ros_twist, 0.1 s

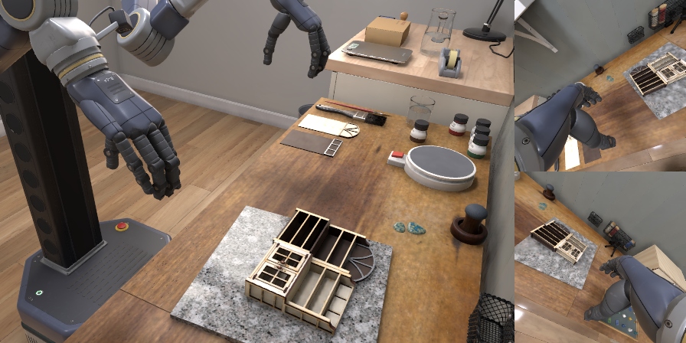R 541 -324 234, -1 0 -100, 100 0 -1, 89, tips 15 -3 125, 21 100 126, 4 101 126, -12 99 122, -28 98 106. L 589 69 285, -9 -9 -99, -99 -9 9, 79, tips 15 1 124, 21 -93 126, 4 -95 125, -12 -95 122, -28 -96 107. Camera 891 -687 548, -36 76 -54, 89 46 5

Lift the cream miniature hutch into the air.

right_twist: {linear: {x: 0.177, y: 0.110, z: -0.109}, angular: {x: 0.00, y: 0.00, z: 0.00}}
right_gripper: {position: 0.082}
right_thumb: {thumb_x: 0.000, thumb_y: 0.000, thumb_z: 0.000}
right_index: {index_x: 0.000, index_y: 0.022, index_z: 0.006}
right_middle: {middle_x: 0.000, middle_y: 0.016, middle_z: 0.002}
right_ring: {ring_x: 0.000, ring_y: 0.000, ring_z: 0.000}
right_little: {little_x: 0.000, little_y: 0.000, little_z: 0.000}
left_twist: {linear: {x: 0.004, y: 0.008, z: -0.054}, angular: {x: -0.36, y: 0.37, z: 0.40}}
left_gripper: {position: 0.058}
left_thumb: {thumb_x: 0.000, thumb_y: -0.039, thumb_z: 0.002}
left_index: {index_x: 0.000, index_y: 0.032, index_z: 0.001}
left_middle: {middle_x: 0.000, middle_y: 0.036, middle_z: 0.000}
left_ring: {ring_x: 0.000, ring_y: 0.036, ring_z: -0.001}
left_little: {little_x: -0.007, little_y: 0.011, little_z: 0.004}
